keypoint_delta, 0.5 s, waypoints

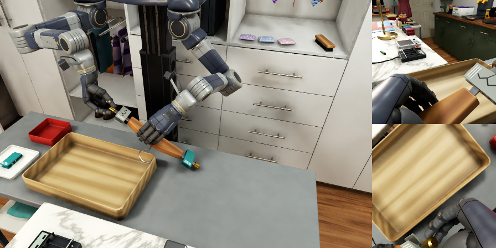R -257 528 775, 79 57 -23, -59 81 -4, 11, tips 16 33 124, 23 59 125, 6 60 125, -10 40 61, -21 40 55. L -142 600 737, -61 77 18, 44 14 89, 40, tips 15 -19 124, 21 -74 126, 4 -75 125, -13 -73 121, -28 -70 109. Base. Camera 743, 0 61 79, 100 0 0

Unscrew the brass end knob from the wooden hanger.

R499499499491521517510480484t500515495i499493498m500492497r500501496l500500497 L500500500494497487506501513t502461486i499521495m501512496r501506499l500501500 B500500500
